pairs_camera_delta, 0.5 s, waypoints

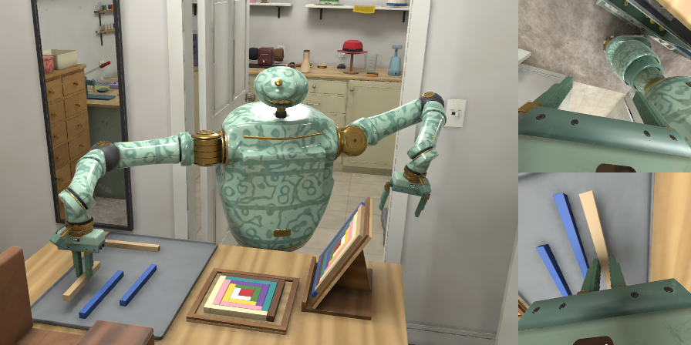R -462 264 1459, -2 94 33, -99 -7 15, 16. L 454 118 1783, -21 84 49, -98 -20 -7, 110. Base. Camera 806, 2 -94 -33

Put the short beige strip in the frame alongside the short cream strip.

R: position x=+151 y=+6 z=-47 rotation rx=+1.0 ry=-31.9 rz=-11.2 grip=-7 | L: position x=+0 y=+0 z=+0 | base forward=+0 left=+0 turn_left=+0.0
